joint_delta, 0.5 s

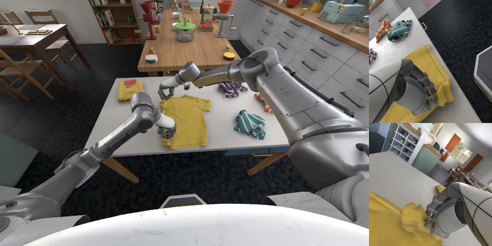R joints 85 27 -115 57 2 35 87, 723 61 888, 0 21 -98, 15 97 21, 0, tips 18 47 132, 25 62 134, 6 61 134, -11 58 132. L joints 32 29 -41 128 56 -97 -12, 467 63 859, 0 22 -98, -6 97 22, 0, tips 18 -45 132, 24 -61 134, 7 -61 134, -11 -58 131. Torso joints 722. Base. Camera 130 -6 1412, 60 -5 -80, -9 -100 0

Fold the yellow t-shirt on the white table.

R426562565513512539408500t500510496i499492497m500498499r500500500 L553477424469474483554501t500489496i499508497m500504499r500500500 T499 B500500500
